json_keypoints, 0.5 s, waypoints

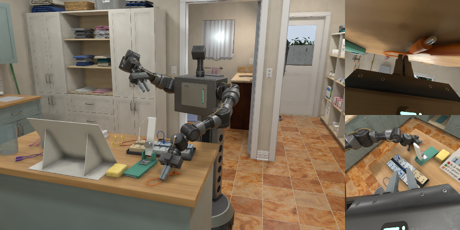R 579 -60 365, 17 72 -68, 97 -24 -1, 22. L 867 295 16, 80 11 -59, -13 99 0, 3. Base. Camera 1796 1044 631, -78 -58 -25, -60 80 0
{"right": {"points": [557.6, -145.5, 446.6, 558.4, -54.7, 365.5, 598.7, -64.7, 365.2]}, "left": {"points": [770.8, 282.2, 86.8, 865.4, 306.5, 16.2, 868.4, 284.0, 16.2]}, "base": [0.0, 0.0, 0.000]}

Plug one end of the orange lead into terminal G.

{"right": {"points": [557.7, -145.3, 446.6, 558.6, -54.5, 365.4, 598.9, -64.6, 365.2]}, "left": {"points": [739.3, 286.0, 157.6, 840.0, 311.7, 96.4, 843.2, 288.3, 96.4]}}
